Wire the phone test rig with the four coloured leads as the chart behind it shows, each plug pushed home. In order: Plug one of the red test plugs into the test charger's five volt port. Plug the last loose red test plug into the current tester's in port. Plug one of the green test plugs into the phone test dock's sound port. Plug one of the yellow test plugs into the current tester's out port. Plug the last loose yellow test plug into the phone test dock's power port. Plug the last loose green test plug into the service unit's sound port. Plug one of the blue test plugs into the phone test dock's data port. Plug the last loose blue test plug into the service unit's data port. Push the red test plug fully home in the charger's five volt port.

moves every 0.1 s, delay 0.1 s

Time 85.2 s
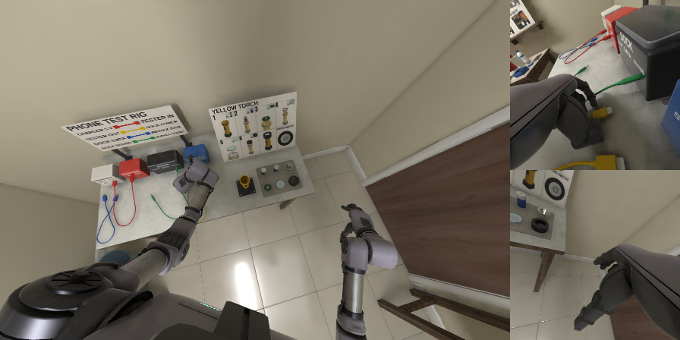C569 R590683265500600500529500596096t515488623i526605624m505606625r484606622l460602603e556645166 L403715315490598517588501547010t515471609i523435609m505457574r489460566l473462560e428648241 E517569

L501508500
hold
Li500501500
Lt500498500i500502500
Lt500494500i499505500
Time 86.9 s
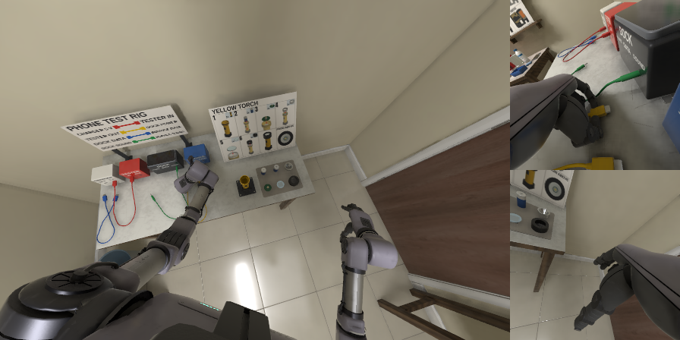C569 R590683265500600500529500596096t515488623i526605624m505606625r484606622l460602603e556645166 L403717316490598517588500548003t515467608i522440610m505456568r489460560l473462555e428648241 E517569

hold
L500500499m500500497l500499498
L500492499m500499498r500499499l500499498
L499482499t503479489i498521486m500499498
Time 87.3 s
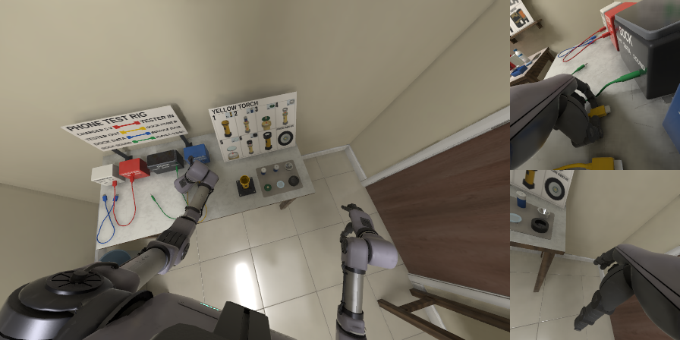C569 R590684265500600500529500596096t515488623i526605624m505606625r484606622l460602603e556645166 L403717315490598517588500548003t515467608i522441610m505456564r488459557l473461553e428648241 E517569

L498469500t503483492i499517490m500499498r500499499l500499498
L494463499t502488495i499513493m500499498r500499498
L479469496t503485493i499515491m500499499r500499499l500499499
L463481492499501500500t503483491i499517489
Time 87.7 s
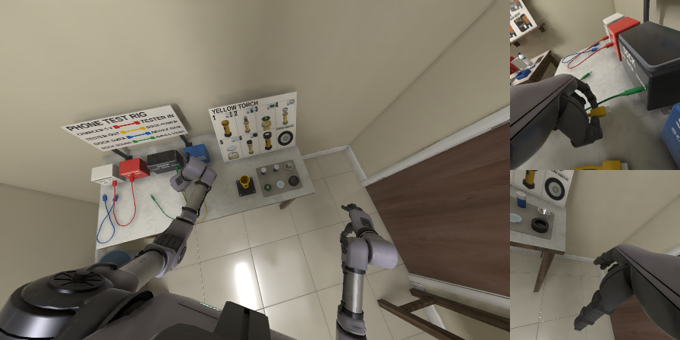C569 R590683265500600500529500596096t515488623i526605624m505606625r484606622l460602603e556645166 L402706315490598517588500547004t515467608i522441610m505455562r488457555l472460551e425648238 E517569

L453491489t503483492i499516490
L450497488500501500500t502488495i499512493
L450500489t502489495
L449500488500501499500m500500501
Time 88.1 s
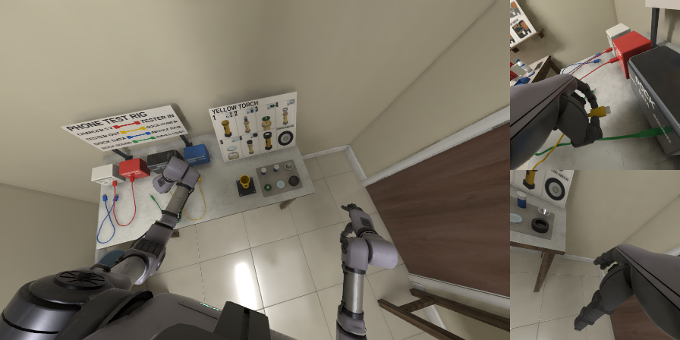C569 R596684263500600500529500596096t515488623i526605624m505606625r484606622l460602603e563645164 L391701308490598517588500547004t514467608i522441610m505454562r488457555l472460550e415646231 E517569

L450499489500502499500t503486494i499514492
L449500488t504484492i499516490
L453506489500501500500t504482491i499518489
L460511490t504480489i498520487
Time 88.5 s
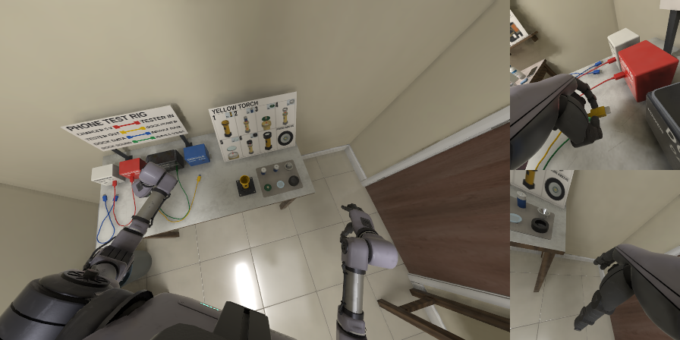C569 R589684265500600500529500596096t515488623i526605624m505606625r484606622l460602603e556645166 L360701305492598517590500544004t515467608i522441610m505454562r488457555l472459550e385635228 E517569

L475517494t504477487i498521485r500500501
L490520497i498522484
L500514500
hold
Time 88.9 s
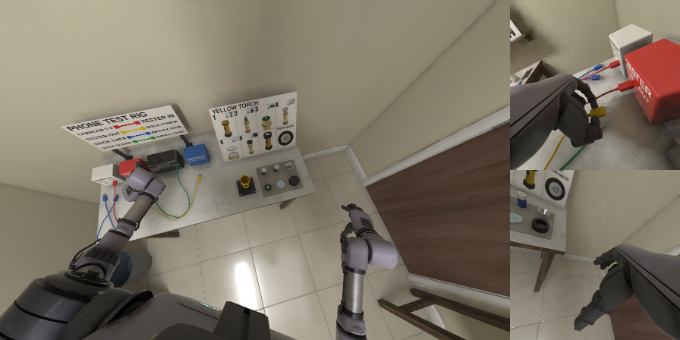C569 R596684263500600500529500596096t515488623i526605624m505606625r484606622l460602603e563645164 L358709300492598517589499545004t514467608i522441610m505454562r488457556l472459550e391635226 E517569

Lt505478488i499521485
Lt504483491i499517489m500500499r500500499
Lt503487494i499513492
Lt503489495i499512493
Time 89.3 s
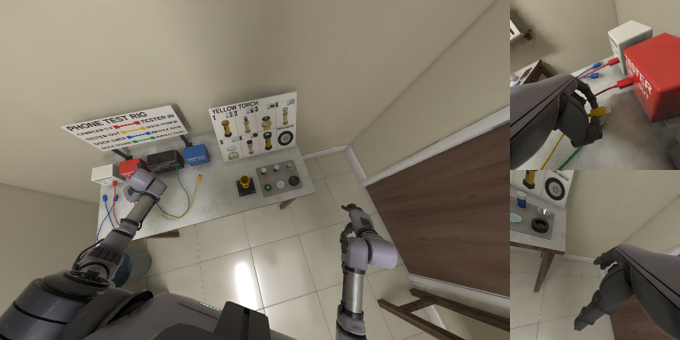C569 R596684263500600500529500596096t515488623i526605624m505606625r484606622l460602603e563645164 L358709300492598517589500545004t514467608i522441610m505454562r488457556l472459550e391635226 E517569

hold
Lm500500501
hold
hold
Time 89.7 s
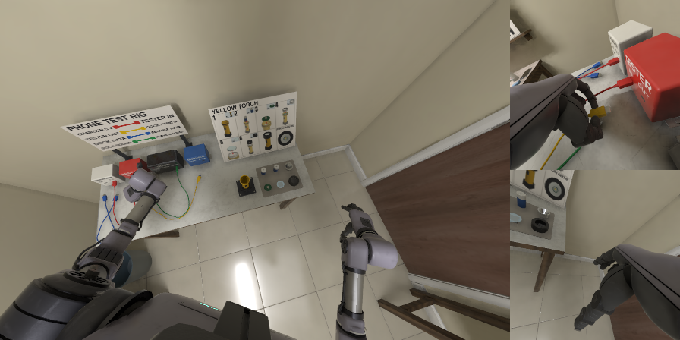C569 R590683265500600500529500596096t515488623i526605624m505606625r484606622l460602603e556645166 L352709303492598517590500544004t515467608i522441610m505454562r488457555l472459550e385635229 E517569

L498500508500500501500
L495499517499500503500
L495498523499499504500
L495499523499499503500
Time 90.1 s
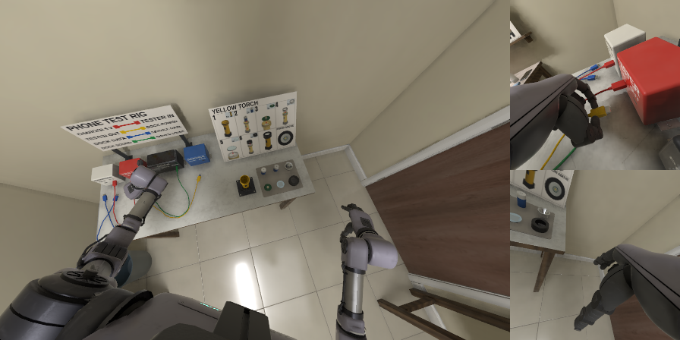C569 R590683265500600500529500596096t515488623i526605624m505606625r484606622l460602603e556645166 L350708308489598516590502544004t515467608i522441610m505454563r488457555l472459550e387636232 E517569

L496500517500499502500
L497500512
L498500506500500501500
hold
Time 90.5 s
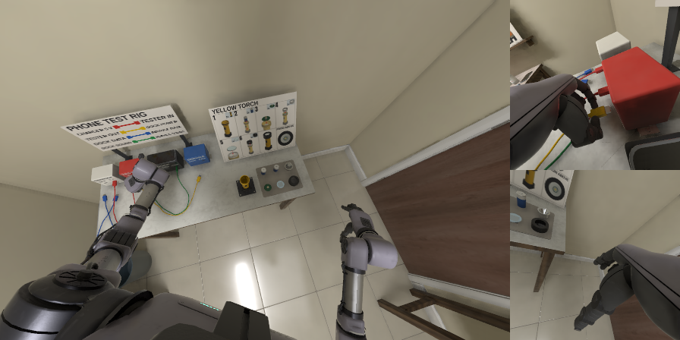C569 R590683265500600500529500596096t515488623i526605624m505606625r484606622l460602603e556645166 L348708314487598516589505545004t515467608i522441610m505454563r488457555l472459550e392637241 E517569

hold
hold
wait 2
L499499503
L498499506
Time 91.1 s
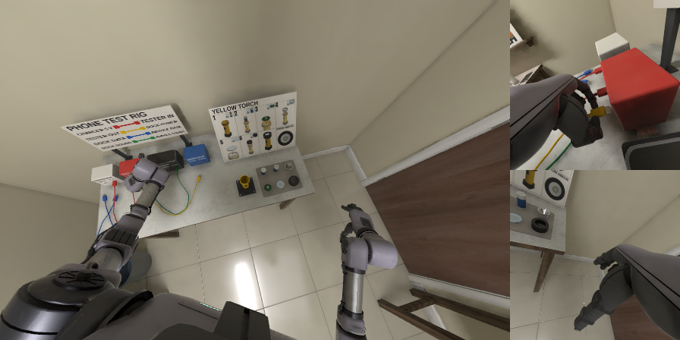C569 R590683265500600500529500596096t515488623i526605624m505606625r484606622l460602603e556645166 L348708315486598516589505545004t515467608i522441610m505454563r488457555l472459550e392637242 E517569

L498499507
L499500505
L499500504
L499500504
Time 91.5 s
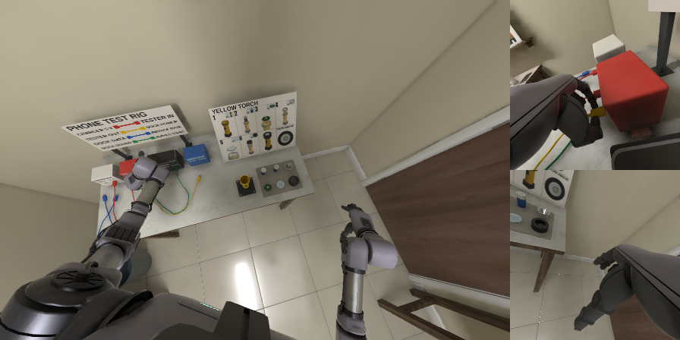C569 R590683265500600500529500596096t515488623i526605624m505606625r484606622l460602603e556645166 L348708317486598516589505545004t515467608i522441610m505454563r488457555l472459550e393637244 E517569

L499500504
Lt502486494i499514492r500500501
Lt503484492i499516490
Lt504482491i499518488
